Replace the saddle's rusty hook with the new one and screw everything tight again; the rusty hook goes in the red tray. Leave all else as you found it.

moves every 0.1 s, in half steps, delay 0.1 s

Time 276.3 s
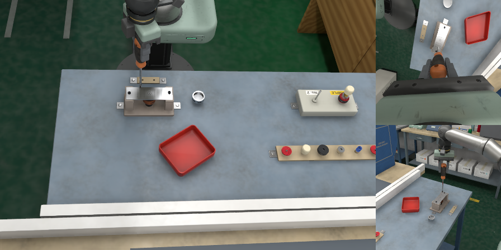C558 R489707432500600500538500408033e502665519

R476506498499610501500
R477508500499604501500
R479510498499594499500
R487510498499566499500
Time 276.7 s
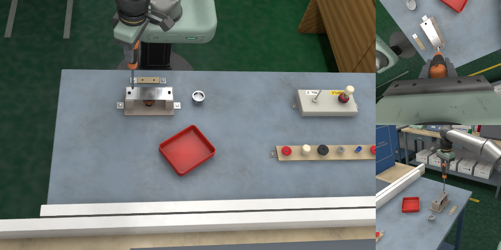C558 R485708431499600500466500406033e503666518

R492508500500538500500
R497504500500518500500
hold
R500500500
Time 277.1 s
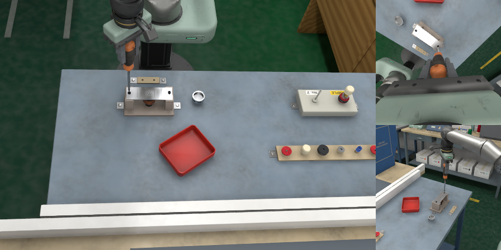C558 R482710431500600500429500430033e504666518

hold
hold
R500504500
R501510501501500501500
R501512501
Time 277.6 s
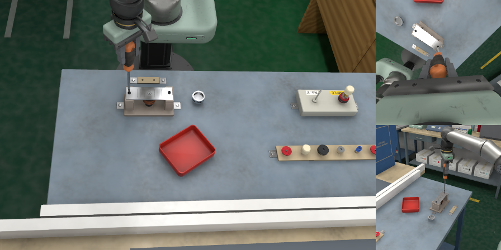C558 R482710431500600500429500430033e504666518

R500514500500494500500
R500508500500454500500
R500506500500410500500
R500506500500390500500
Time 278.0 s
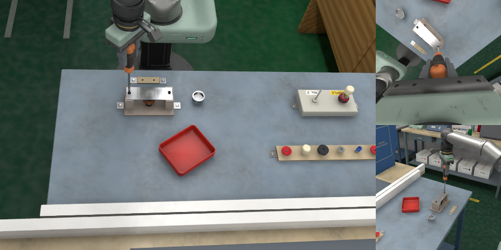C558 R482712431499600500440499420033e504666518

R499506501500388500500
R500506500501388501500
R500504500501386501500
R499504499503386500500
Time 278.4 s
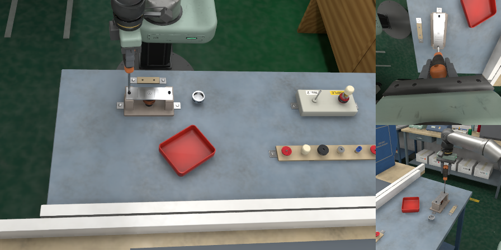C558 R482712431499600499530499405033e501665520

R497504500501388499500
R499504501500388500500
R499504501500388500500
R500504500501388501500
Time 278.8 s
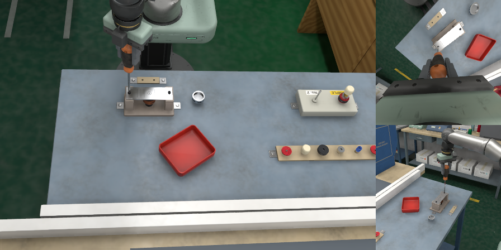C558 R482712432500600499587499451033e498665520

R499504499501388501500
R499504499501388501500
R497504500501388499500
R497504500500386500500
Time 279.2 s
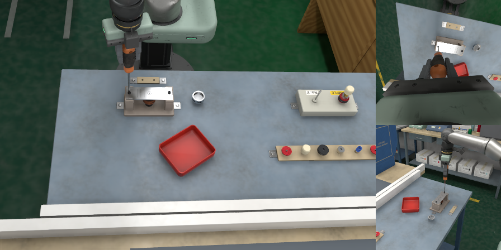C558 R482712431500600499590500543033e496665520

R500504500500386500500
R500504500501388501500
R499504499501388501500
R499504499500388500500
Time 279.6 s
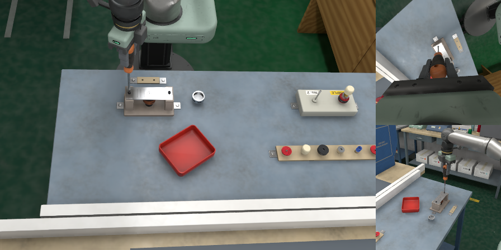C558 R482712431500600500526500596033e493665520

R499504499500388500500
R499504499500388500500
R499504499500396500500
R500504500500434500500
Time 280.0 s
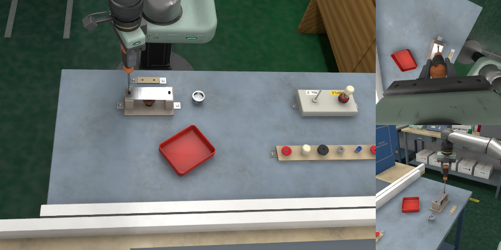C558 R482712431500600500445500584033e491666520

R500504500
hold
hold
R500498500
R500492500501508501500
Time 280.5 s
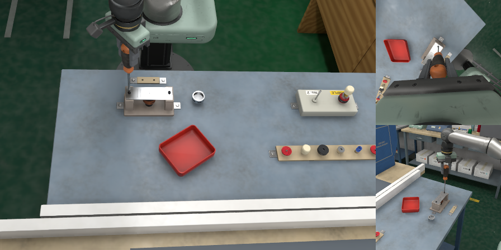C558 R482712431500600500430500572033e490666520

R500492500500546500500
R500496500500590500500
R499498501500608500500
R499500501500610500500
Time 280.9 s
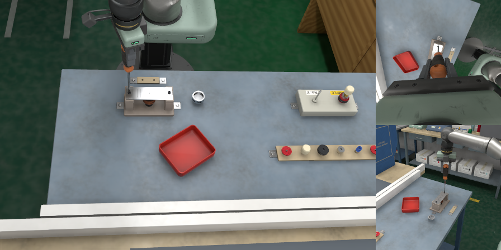C558 R482711431500600500460500591033e491666520

R500500500500612500500
R501500499500612500500
R500500500500610500500
R500500503500612500500
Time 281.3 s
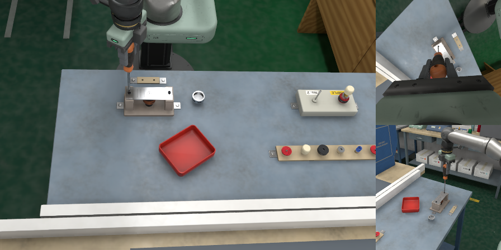C558 R482711431501600500552500586033e493665520

R501500501500612500500
R500498500500610500500
R500500500500612500500
R503500500500612500500
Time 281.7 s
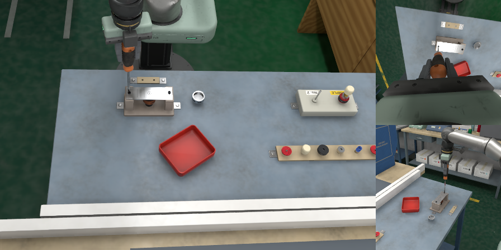C558 R482711431500600499599500517033e496665520

R503500500500610500500
R500500500500610500500
R500500500500612500500
R501500499500612500500
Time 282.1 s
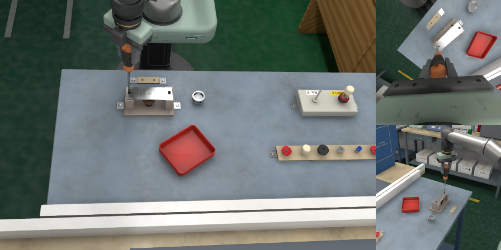C558 R482711431500600500578500437033e499665520

R501500499500612500500
R499500499500612500500
R500498500499612501500
R500498500499612501500
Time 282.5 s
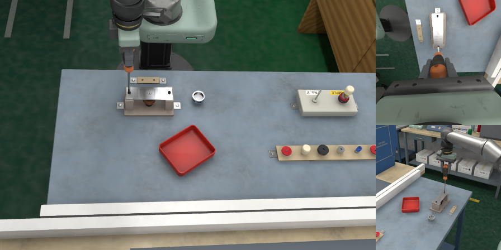C558 R482711431500600500513500401033e501666519

R500500500499610499500
R499502499499602499500
R500506500500564500500
R500510500500514500500
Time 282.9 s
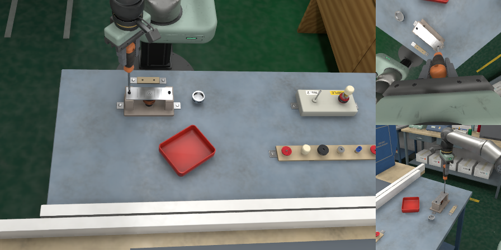C558 R482711431500600500432500427033e504666518

R500508500500456500500
R500504500500410500500
R500504500501390501500
R500504500500388500500
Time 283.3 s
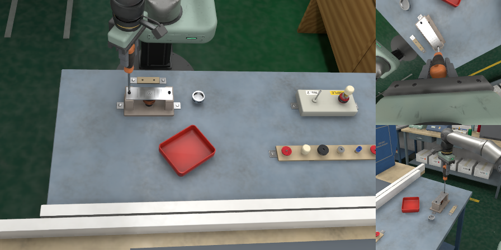C558 R482712431499600500467499406033e503666518

R499504501500388500500
R499504501500386500500
R500504500501384501500
R500504500501386501500
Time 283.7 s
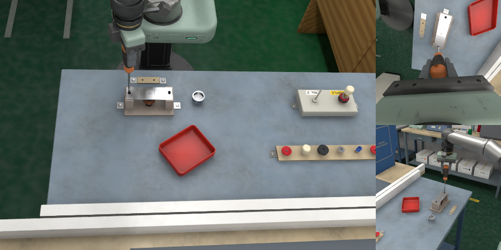C558 R482712431500600499549499413033e500665520

R499504499500386500500
R497504500501386499500
R499504499501386501500
R500504500500386500500
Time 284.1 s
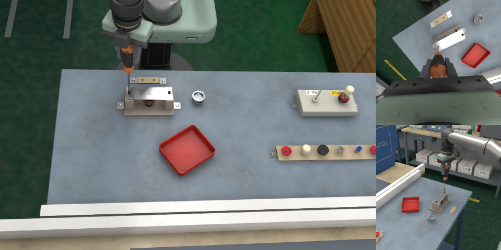C558 R482712431500600499598500480033e498665520

R499504501500386500500
R500504500500386500500
R499504499501386501500
R499504499501386501500
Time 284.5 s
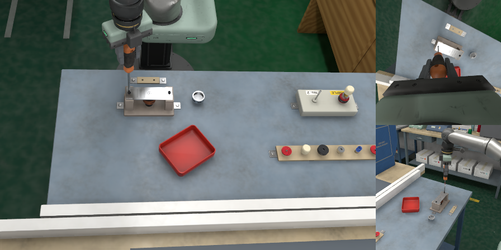C558 R482712431500600499579500561033e495665521

R497504500500386500500
R497504500500388500500
R499504499501386501500
R500504500501386501500
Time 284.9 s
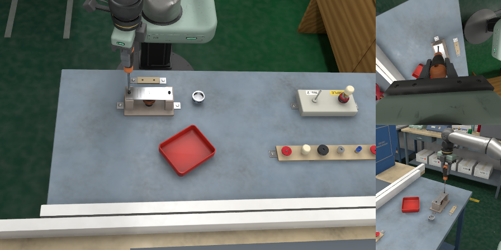C558 R482712431501600500516500599033e493665520

R499504499500386500500
R499504499500394500500
R499504499500434500500
R500504500500476500500
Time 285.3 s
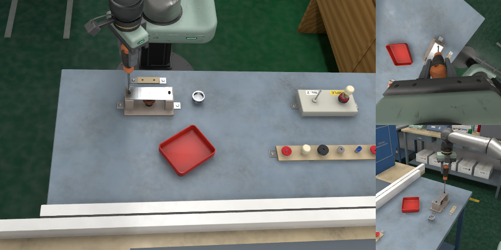C558 R482712431500600500434500575033e490666520

hold
hold
R500498500
R500492500500506500500
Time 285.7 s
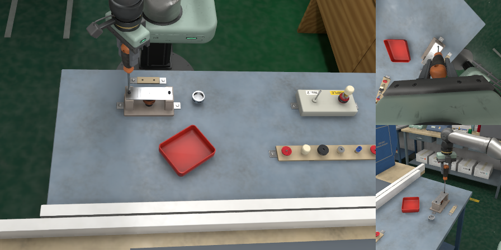C558 R482712431500600500430500572033e490666520

R499492501500546500500
R499496501500590500500
R500498500500608500500
R500500500500610500500
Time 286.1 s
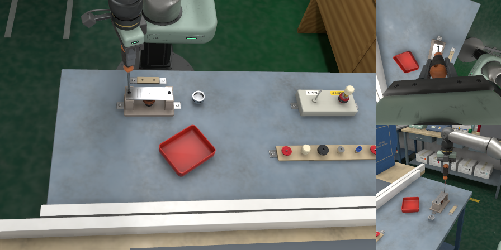C558 R481711431501600500470500595033e491666520

R500500500500610500500
R501500501500612500500
R501500501500612500500
R500500500500612500500
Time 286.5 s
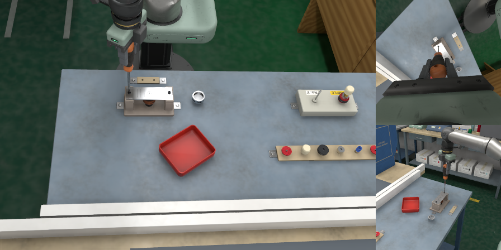C558 R482711431500600500552500586033e493665520

R500500500500612500500
R500500500500610500500
R501498501500612500500
R501498501501612499500
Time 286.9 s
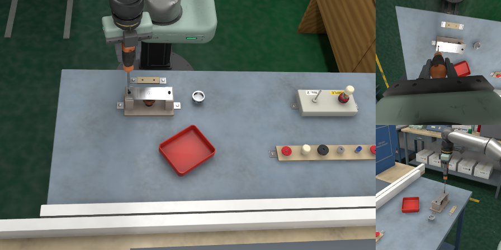C558 R482711431500600499598500517033e496665520

R500500500500612500500
R500502497500612500500
R501500499500610500500
R500500500500610500500
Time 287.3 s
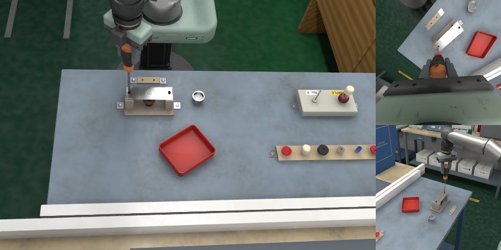C558 R482711431500600500584500445033e499665519

R500500500500612500500
R500500500499612501500
R501500499499612501500
R501498499499612499500
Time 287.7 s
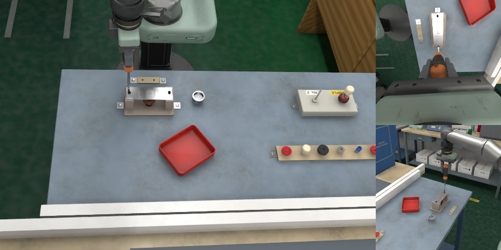C558 R482711431499600500503500400033e501666519

R499500499500612500500
R499500501500604500500
R500506500500564500500
R500510500500514500500
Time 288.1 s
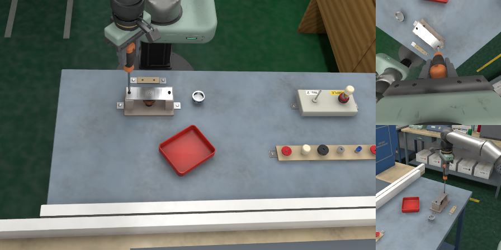C558 R482711431500600500431500427033e504666518

R501508499500456500500
R500504500500410500500
R500504500500390500500
R500504500500386500500
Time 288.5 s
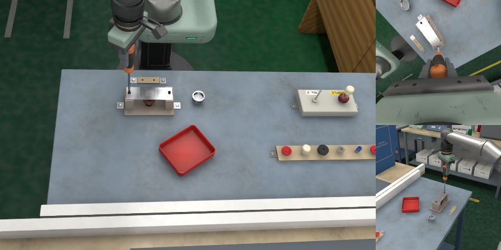C558 R482712431499600500466500406033e503666518

R500504500500386500500
R500504500500386500500
R499504501500386500500
R500504500500386500500
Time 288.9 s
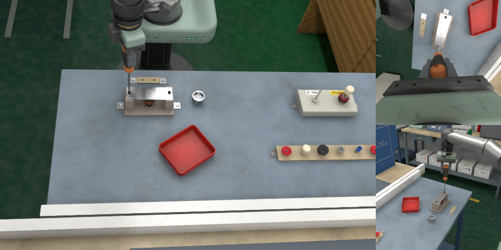C558 R482712431500600499540499408033e500665520

R500504500500386500500
R500504500501386501500
R499504499501386501500
R497504500501386499500
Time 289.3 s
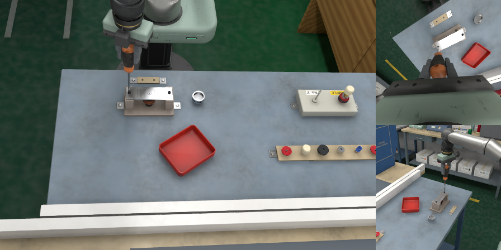C558 R482712431500600499598500481033e498665520

R497504500501386499500
R500504500500386500500
R500504500501386501500
R500504500500386500500
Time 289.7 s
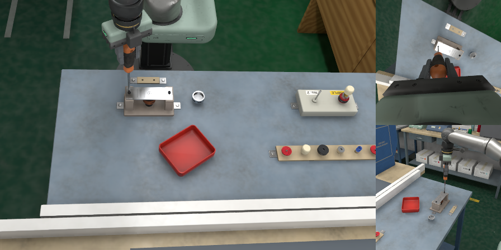C558 R482712431501600499579500561033e495665520

R499504499500386500500
R499504499501386501500
R499504499501386501500
R499504501500386500500
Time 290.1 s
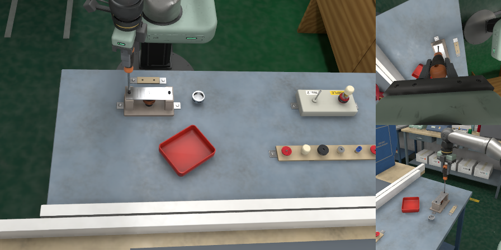C558 R482712431500600500505500600033e493666520

R497504500500386500500
R499504499500396500500
R499504499501434501500
hold
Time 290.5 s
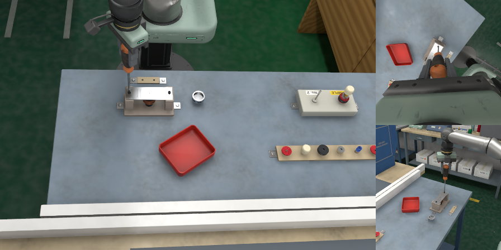C558 R482712431501600500434500575033e490666520

hold
R500504500500498500500
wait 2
R500498500
R500492500500506500500
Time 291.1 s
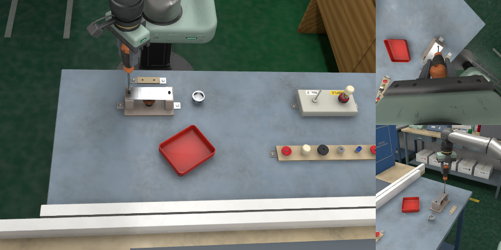C558 R482712431500600500430500572033e490666520

R499492501500546500500
R499496501500590500500
R500498500500608500500
R500500500500610500500
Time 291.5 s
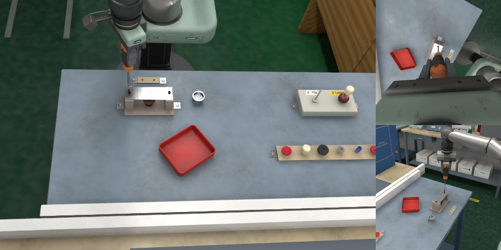C558 R482711431501600500459500591033e491666520

R500500500500612500500
R500500500500612500500
R500500500500612500500
R501500501500612500500
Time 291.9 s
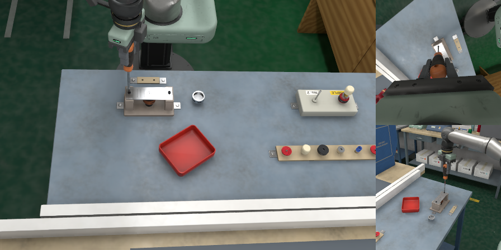C558 R482711431500600500542500591033e493665520

R501500501500610500500
R500500500500610500500
R500500500500612500500
R501498501500612500500
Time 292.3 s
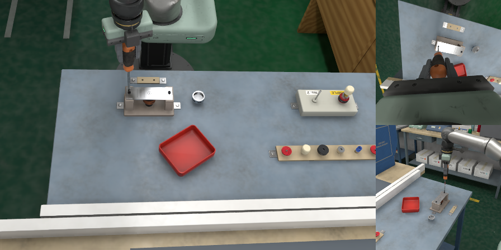C558 R482711431500600499596500528033e496665520

R501498501500612500500
R501500499499612499500
R501500499499610499500
R500500500500610500500
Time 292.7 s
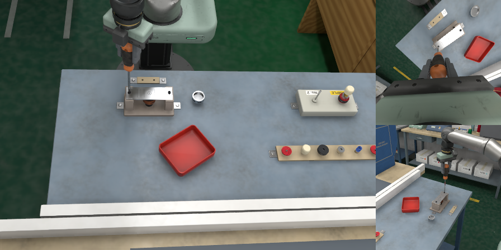C558 R482711431500600499584500445033e499665520

R500500500500612500500
R499500499500612500500
R500500500500612500500
R501500499500612500500
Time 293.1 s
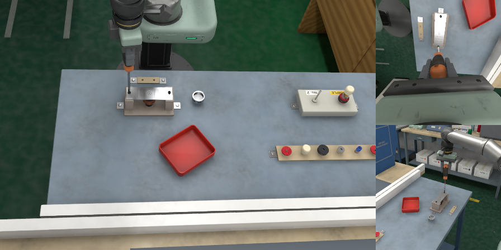C558 R482711431499600500514500401033e501666519

R500500500500612500500
R499500499500604500500
R500506500500564500500
R500510500500514500500
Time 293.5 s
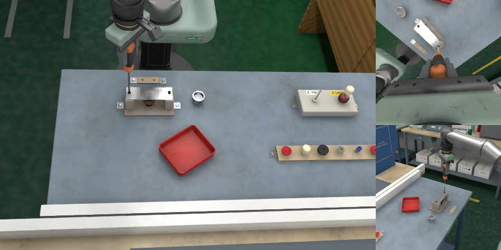C558 R482711431500600500436500424033e504666518

R500508500500456500500
R500504500500410500500
R500504500500390500500
R500504500500386500500
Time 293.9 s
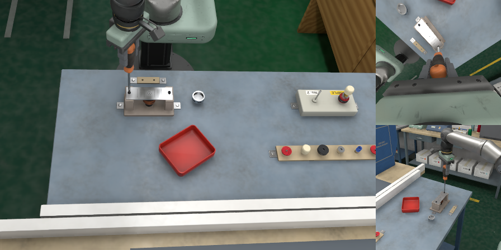C558 R482712431499600500457500410033e503666518

R500504500500386500500
R500504500500386500500
R500504500500386500500
R500504500500386500500
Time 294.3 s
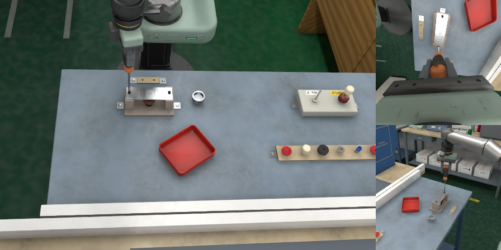C558 R482712431499600499530499404033e500665520

R500504500501386499500
R500504500501386499500
R500504500500386500500
R499504501500386500500
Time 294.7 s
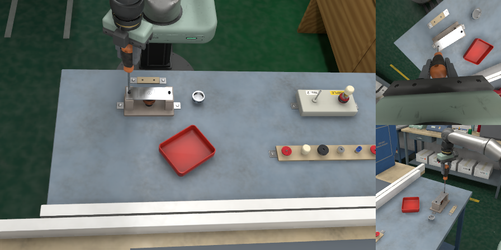C558 R482712431500600499595500470033e498665520

R499504499503386500500
R499504499503386500500
R499504501500386500500
R499504501500386500500
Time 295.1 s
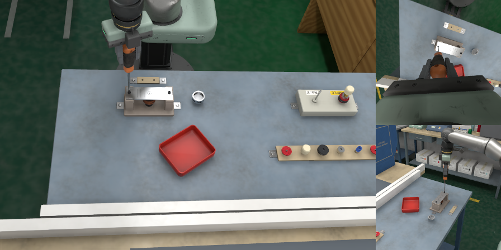C558 R482712431501600500585500553033e495665520

R500504500501386501500
R499504499501388501500
R499504499501388501500
R499504499501386501500
